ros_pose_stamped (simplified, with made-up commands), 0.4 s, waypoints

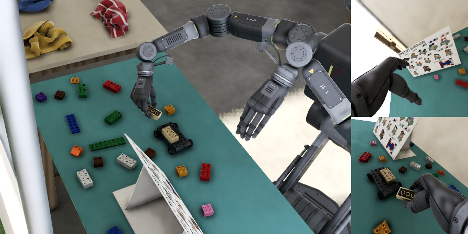R 446 -522 64, -14 33 -93, 93 37 -1, 14, tips 15 27 124, 14 69 125, 6 44 65, -10 41 58, -21 40 53. L 500 -59 398, 0 0 -100, -100 0 0, 96, tips 15 12 123, 21 -106 124, 4 -106 125, -13 -107 122, -28 -104 102. Base. Camera 1394 452 1341, -54 -48 -69, -72 69 8
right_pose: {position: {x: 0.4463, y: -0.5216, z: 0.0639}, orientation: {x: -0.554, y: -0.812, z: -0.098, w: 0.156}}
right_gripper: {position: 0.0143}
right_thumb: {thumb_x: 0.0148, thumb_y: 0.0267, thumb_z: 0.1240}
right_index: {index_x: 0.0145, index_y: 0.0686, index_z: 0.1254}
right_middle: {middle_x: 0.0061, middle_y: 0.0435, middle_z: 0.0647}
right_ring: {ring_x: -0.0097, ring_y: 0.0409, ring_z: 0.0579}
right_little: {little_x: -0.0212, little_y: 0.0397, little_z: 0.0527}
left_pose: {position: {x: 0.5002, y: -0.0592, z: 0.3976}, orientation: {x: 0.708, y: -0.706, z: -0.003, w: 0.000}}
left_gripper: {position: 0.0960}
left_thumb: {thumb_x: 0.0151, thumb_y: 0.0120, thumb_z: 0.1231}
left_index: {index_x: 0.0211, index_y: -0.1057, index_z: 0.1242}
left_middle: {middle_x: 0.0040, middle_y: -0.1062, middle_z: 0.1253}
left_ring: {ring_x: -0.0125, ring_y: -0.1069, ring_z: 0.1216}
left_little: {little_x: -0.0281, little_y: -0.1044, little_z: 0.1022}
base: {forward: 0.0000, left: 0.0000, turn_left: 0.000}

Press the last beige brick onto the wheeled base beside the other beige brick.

right_pose: {position: {x: 0.4332, y: -0.5490, z: 0.0656}, orientation: {x: -0.563, y: -0.823, z: 0.038, w: -0.056}}
right_gripper: {position: 0.0003}
right_thumb: {thumb_x: 0.0152, thumb_y: 0.0356, thumb_z: 0.1219}
right_index: {index_x: 0.0157, index_y: 0.0583, index_z: 0.1232}
right_middle: {middle_x: 0.0061, middle_y: 0.0445, middle_z: 0.0632}
right_ring: {ring_x: -0.0107, ring_y: 0.0422, ring_z: 0.0562}
right_little: {little_x: -0.0214, little_y: 0.0413, little_z: 0.0509}
left_pose: {position: {x: 0.5004, y: -0.0595, z: 0.3973}, orientation: {x: 0.708, y: -0.706, z: -0.003, w: 0.000}}
